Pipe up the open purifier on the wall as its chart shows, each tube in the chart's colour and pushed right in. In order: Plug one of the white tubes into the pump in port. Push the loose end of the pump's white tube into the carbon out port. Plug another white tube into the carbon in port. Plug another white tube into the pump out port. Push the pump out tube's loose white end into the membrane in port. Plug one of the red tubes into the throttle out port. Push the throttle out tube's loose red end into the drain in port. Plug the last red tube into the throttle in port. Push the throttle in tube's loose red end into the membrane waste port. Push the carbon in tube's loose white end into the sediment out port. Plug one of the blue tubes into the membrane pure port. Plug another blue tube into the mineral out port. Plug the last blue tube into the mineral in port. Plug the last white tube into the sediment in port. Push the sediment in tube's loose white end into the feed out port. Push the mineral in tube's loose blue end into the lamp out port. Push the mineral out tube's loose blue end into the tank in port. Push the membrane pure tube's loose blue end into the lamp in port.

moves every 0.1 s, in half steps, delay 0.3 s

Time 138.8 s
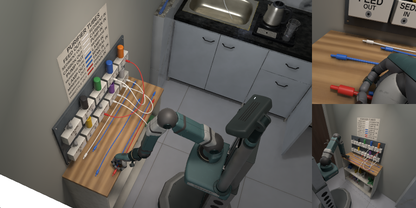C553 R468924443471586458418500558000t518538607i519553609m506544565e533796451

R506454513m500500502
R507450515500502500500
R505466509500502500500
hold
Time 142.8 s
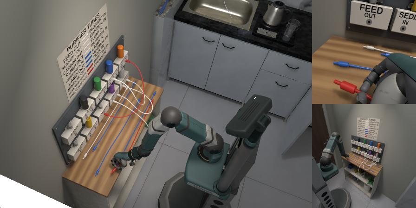C553 R468918442471586458418500557000t518537607i519553608m507545563e537791450

R499368496497502512500t500511494i500491494
R498368494496502511500t500512493i499490493
R498368494496502511500t500514492i500488491
R498368494497502512500t501516491i503486490
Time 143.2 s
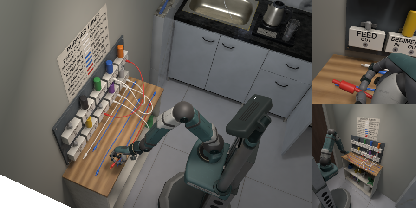C553 R468895441464583457419495558000t519537607i522552608m507545563e553778450

R498368494496502514500t501517490i503485489
R498368494496502514500t502519488i504483487
R498368497496502511500
R500368503495504509500
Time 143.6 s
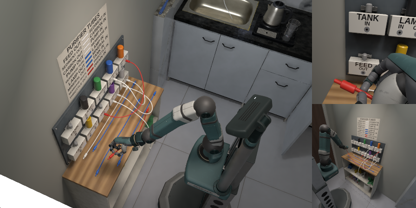C553 R467867440457578455420490559000t518537607i519552608m507545563e575767450

R503370510495506509500
R506370518492508509500
R509372528489512506500
R511376540488514504500
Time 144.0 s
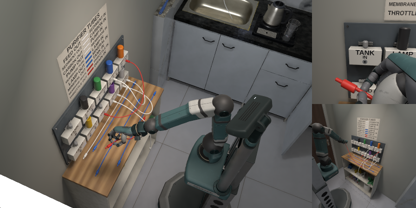C553 R466838440449572453422485561000t518538607i519552608m507545563e594764450

R514382553487518503500
R519388566484522500500
R524396575482526496500
R526404584481530495500
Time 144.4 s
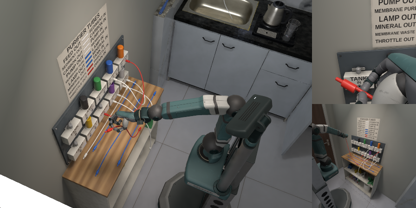C553 R468810445442566453428486568000t518538607i519552608m507545563e607764449

R528420585481530492500
R532438576480528488500
R535458567480526480500
R533476558480524478500
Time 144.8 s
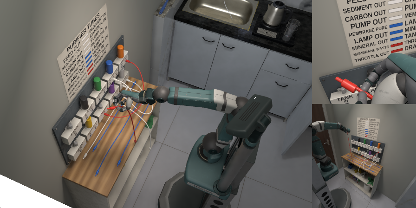C553 R472787461434561456443498582000t518538607i519552608m507545563e612765448

R532490551480522475500
R533498545482520474500
R535504541482520474500
R534508537481520472500
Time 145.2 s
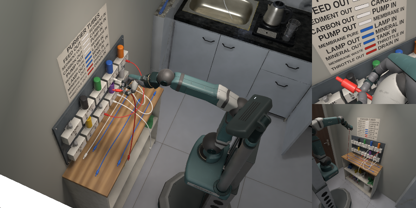C553 R479777475434563460461517590000t518538607i519552608m507545563e610765447

R534510534481520472500
R533514532482518471500
R534516534483518472500
R533518535482520474500
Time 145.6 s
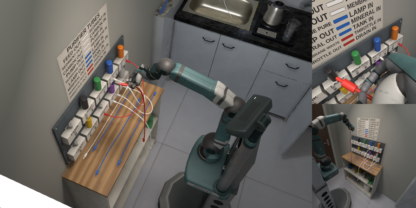C553 R487778483441570460480536591000t518538607i519552608m507545562e604764448

R535522538482522474500
R539526543482522474500
R545536551483524475500i504483488
R549548563484526477500
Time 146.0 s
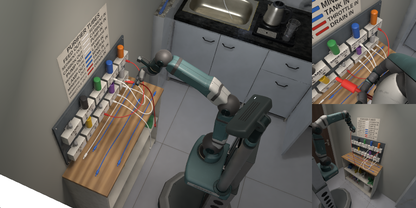C553 R494781490449575458502550587000t518538607i519552608m507545562e598764451

R551564572489524483500
R553580580495522491500
R554590585502518499500
R550594586509512505500
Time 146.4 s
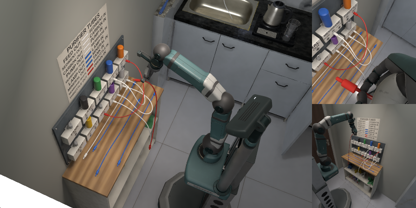C553 R503789500456579457527557577000t518538607i519552608m507545562e593764454

R544596585516508510500
R542598586519508511500
R539598589519506511500
R529596592519504508500
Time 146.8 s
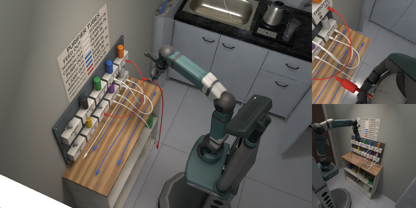C553 R513808517452579463538557573000t518538607i519552608m507545562e595764454

R513592594518504506500
R496584595515502506500
R476572593514498504500
R458560586511496504500
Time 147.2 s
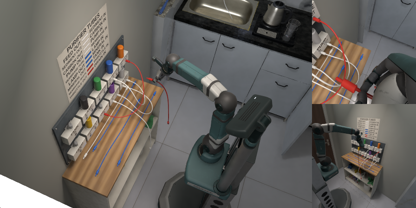C553 R519829535445580475537550578000t518538607i519552608m507545562e595764455

R442550581507496502500
R428540577504496502500
R420534573503496500500
R418532570501494502500
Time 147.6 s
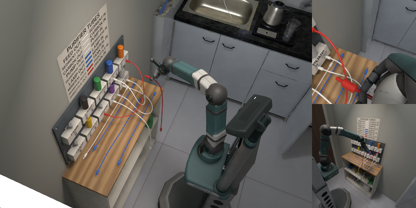C553 R514844554443580481535545582000t518538607i519552608m507545562e586767469

R421528562
R429520548502496503500
R436510535504494502500
R444504526
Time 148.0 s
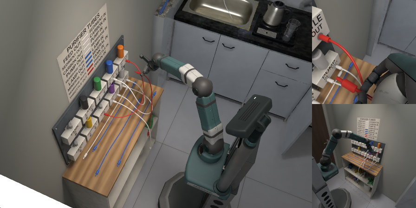C553 R498853569444580480533544583000t518538607i519552608m507545562e573776485

R458502518501496502500
R479500506
hold
hold
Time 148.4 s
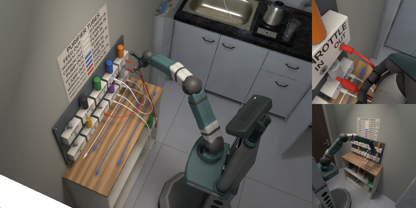C553 R485856578444580478530544585000t518538607i519552608m507545562e563786495

hold
hold
hold
R500498500
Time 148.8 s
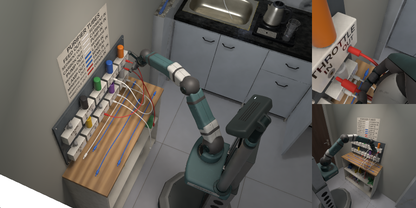C553 R482856578444580478529544585000t518538607i519552608m507545562e562788496

hold
R497498502
R497496505
R495494507
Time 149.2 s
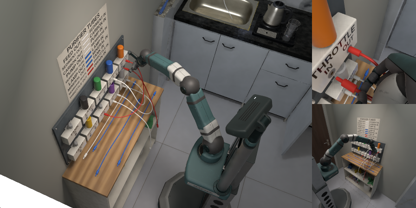C553 R482856578444580478529544585000t518538607i519552608m507545562e562788496

R492494506
R489498506
R489500506
R494502505t502517489i504484488
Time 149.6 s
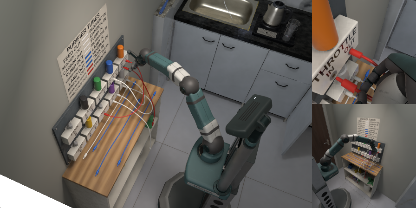C553 R481855579444580478529544585000t518538607i519552608m507545562e561789496

R497504505t501513492i503488492
R495504507t501509495i502491495m500501499
R492502506
R492500503t501511494i502490494
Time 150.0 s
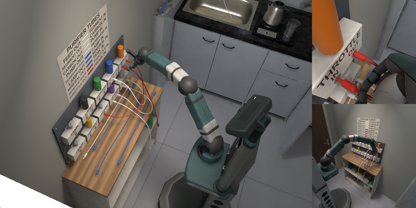C553 R479855581444580478529544585000t518538607i519552608m507545562e560791498

Rt501513493i503488492m500500501
Rt501515492i503487491
Rt501516490i503485489
Rt502518489i504484488
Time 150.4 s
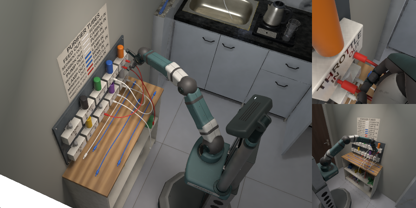C553 R479855581444580478529544585000t518537607i519552608m507546562e559792499

Rt502518488i504483487
Ri504483488
Rt502518489i504484488
R492500503t502517489i504484489
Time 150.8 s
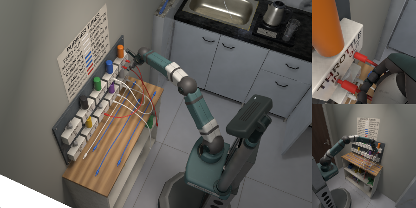C553 R479855581443579478529544585000t518538607i519552608m507546563e559792499

R491500505
R487502506t502517490
R487502506
R487500506
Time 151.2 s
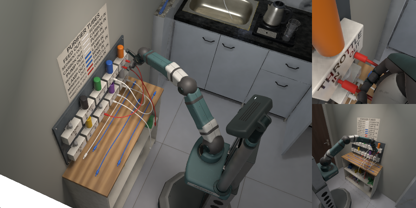C553 R479855581443579478529544585000t518538606i519552608m507546563e559792499

R484502505500500500500
R482502506i504485490
R481502508
R481502508499500498500
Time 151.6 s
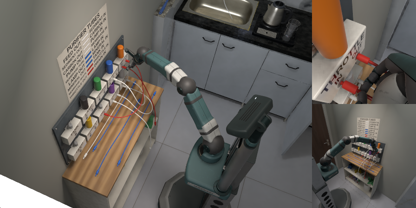C553 R477855582443579478528544585000t518538606i519552608m507546563e558794500

R478502507
R475502510500500500500t502516490
R476504509
R481502508
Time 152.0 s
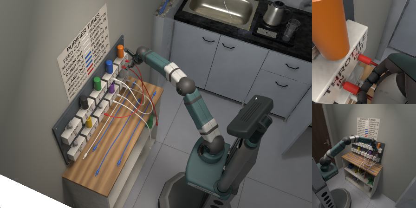C553 R477855582443579478529545585000t518538606i519552608m507546563e557795501

hold
hold
hold
R488502507t502515491i503486491m500499500
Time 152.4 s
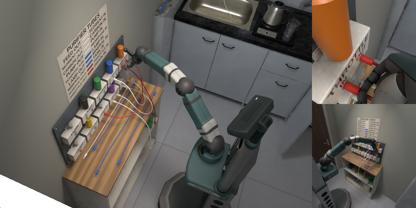C553 R475855583443579478529545584000t518538606i519552608m507546563e556797501

R495500504t501509495i502494495m500500502
R501494504499500498500t500499499i500504499m500499505
R508486507499502498500t499495500i498509500m500497509
R515474509t500494500i497509500m500498509
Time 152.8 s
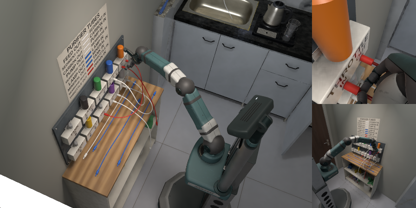C553 R476855583443579478529545585000t518538606i519552608m507545563e556796501

R534470501500500497500t500494501i498508501m500500507
R566460481499494493500t500495500i499506500
R596456457499486486500
R610460442498480481500t500498500i500501500
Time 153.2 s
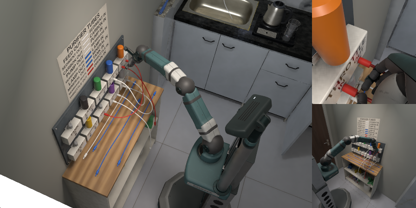C553 R477853583443579478530545584002t518534606i518559607m507543571e558794500

R613468437498476481500
R612486435500468480500
R612502432502462480500
R608522430504454479500
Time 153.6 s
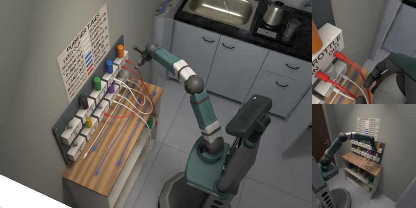C553 R496844576452583474526543587010t518530606i518565607m507544574e568782492

R604538431508448478500
R598554433511444479500
R590566437514440479500
R576576445518440481500
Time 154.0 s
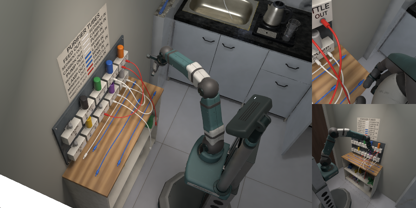C553 R520845561472590466508538592010t518530606i518564608m507544574e582771478

R560586453520442484500
R542596462524442486500
R526604472529444485500
R511612481534446488500
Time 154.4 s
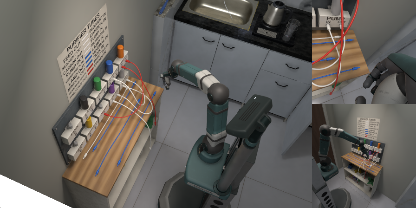C553 R540859548499595470472528592010t518530606i518564608m507544574e590766467

R496618488537448489500
R483624495539450492500
R476628499542452492500
R473630501544454491500
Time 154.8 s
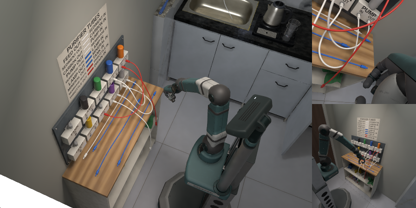C553 R547881543517598495439514578010t518530606i518564608m507544574e590766467

R473632501547456489500
R472634499550458489500
R470634498550460489500
R470634501549464487500
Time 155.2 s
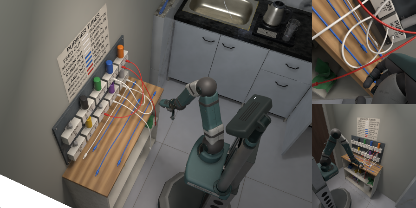C553 R543908544520593531415500553010t518530606i518564608m507544574e576776487

R471630502546468487500
R473616501540474489500
R476600501531480491500
R477594506524484491500
